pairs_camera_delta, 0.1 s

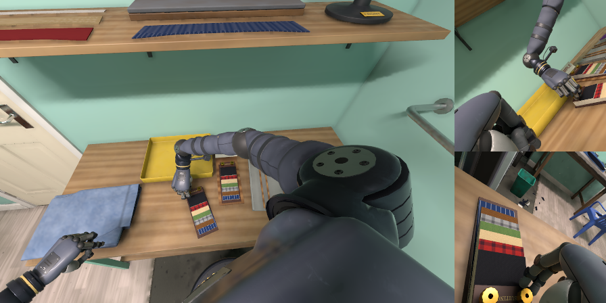R -179 189 804, 0 62 79, -11 78 -62, 15, tips 15 31 125, 24 62 125, 7 60 126, -10 40 65, -21 39 59. L -400 291 541, 22 19 96, -40 91 -9, 0, tips 21 -44 80, 18 -48 125, 6 -44 75, -10 -40 66, -22 -38 60. Base. Head -42 52. Camera 795, 0 -62 -79

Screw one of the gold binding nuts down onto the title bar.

R: position x=+1 y=-1 z=+1 rotation rx=+0.0 ry=+3.1 rz=+3.9 grip=-3 thumb thumb_x=+0 thumb_y=+0 thumb_z=-1 index index_x=+0 index_y=-4 index_z=+0 middle middle_x=+0 middle_y=+0 middle_z=-1 ring ring_x=+0 ring_y=+0 ring_z=+0 little little_x=+1 little_y=+0 little_z=+0 | L: position x=+1 y=-1 z=+0 thumb thumb_x=+0 thumb_y=+0 thumb_z=+0 index index_x=+0 index_y=+0 index_z=+0 middle middle_x=+0 middle_y=+0 middle_z=+0 ring ring_x=+0 ring_y=+1 ring_z=+1 little little_x=+0 little_y=+0 little_z=+0 | base forward=+0 left=+0 turn_left=+0.0
